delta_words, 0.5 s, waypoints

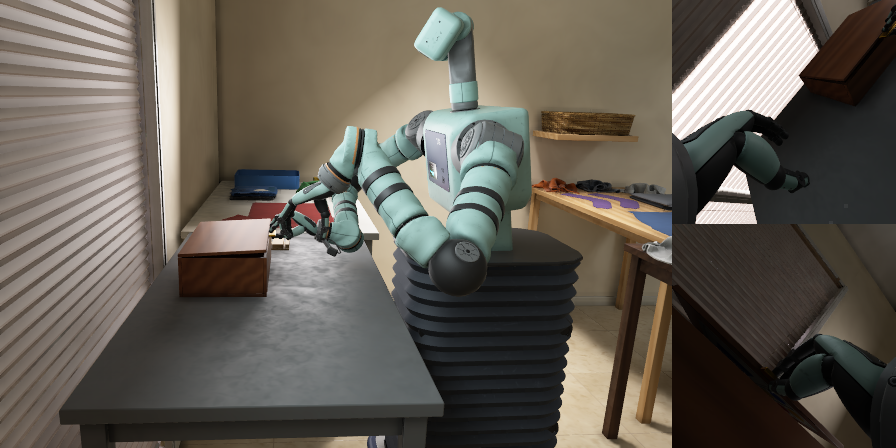R -155 357 1363, -91 42 -8, -42 -91 -4, 3, tips 12 29 105, 18 44 105, 4 44 105. L -51 268 1015, -1 100 7, 99 1 -11, 52, tips 13 -7 104, 18 -72 105, 4 -72 105. Base. Camera 478, 1 24 97, 100 -3 0

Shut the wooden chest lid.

R down 5 near 1 tipaway 0 close 3t502515495i500498499m501493497 L right 0 open 1t500500500i500500500m500500500 B500500500
